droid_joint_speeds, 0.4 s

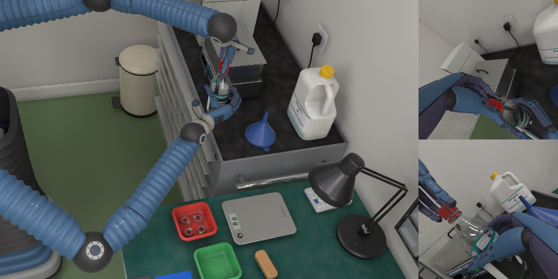R joints 66 40 -56 93 -131 13 -74, 923 -73 958, 23 97 0, 97 -23 0, 69, tips 15 -1 146, 23 82 142, 6 83 142, -10 85 137. L joints 113 -1 -88 51 63 -111 101, 927 -82 1076, 0 0 -100, -53 -85 0, 53, tips 15 -7 144, 23 -75 143, 6 -75 142, -10 -76 138. Torso joints 236. Camera 411 -1234 2100, 27 61 -74, 95 -28 12

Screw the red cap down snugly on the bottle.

[0.00, 0.00, 0.00, 0.00, 0.00, 0.00, 0.00, 0.52, 0.000, 0.000, 0.000, 0.000, 0.000, 0.000, 0.000, 0.000, 0.000, 0.000, 0.000, 0.000, 0.00, 0.00, 0.00, 0.00, 0.00, 0.00, 0.01, 0.54, 0.000, 0.000, 0.000, 0.000, 0.000, 0.000, 0.000, 0.000, 0.000, 0.000, 0.000, 0.000, 0.000]
